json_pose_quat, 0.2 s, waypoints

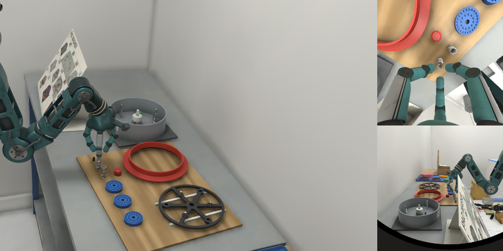R 417 -32 86, 0 0 -100, -98 -22 0, 26, tips 0 -21 153, 18 11 153, -19 11 152. Base. Camera 75 -1301 945, 40 78 -49, 91 -39 13
{"arm": {"position": [0.417, -0.032, 0.086], "rotation": [0.001, 0.781, -0.624, 0.000], "gripper": 0.026, "thumb": [0.000, -0.021, 0.153], "index": [0.018, 0.011, 0.153], "middle": [-0.019, 0.011, 0.152]}, "base": [0.000, 0.000, 0.000]}

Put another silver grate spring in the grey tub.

{"arm": {"position": [0.416, -0.032, 0.085], "rotation": [0.001, 0.782, -0.624, 0.000], "index": [0.019, 0.010, 0.152]}}
